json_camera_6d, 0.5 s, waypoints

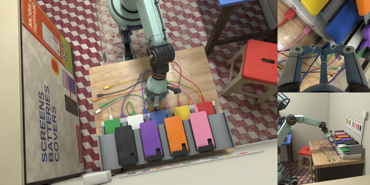R 73 43 996, -5 73 68, -89 28 -36, 1, tips 0 -11 132, 8 3 131, -5 3 133. Base. Camera 1054, -7 -28 -96
{"arm": {"position": [0.073, 0.043, 0.996], "rotation": [0.453, 0.626, -0.635, -0.890, 0.281, -0.358], "gripper": 0.001, "thumb": [0.000, -0.011, 0.132], "index": [0.008, 0.003, 0.131], "middle": [-0.005, 0.003, 0.133]}, "base": [0.000, 0.000, 0.000]}

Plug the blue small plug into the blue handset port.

{"arm": {"position": [0.073, 0.047, 0.993], "rotation": [0.442, 0.635, -0.634, -0.897, 0.296, -0.329], "gripper": 0.000, "thumb": [0.000, -0.006, 0.129], "index": [0.002, 0.001, 0.127], "middle": [0.002, -0.002, 0.127]}, "base": [0.000, 0.000, 0.000]}
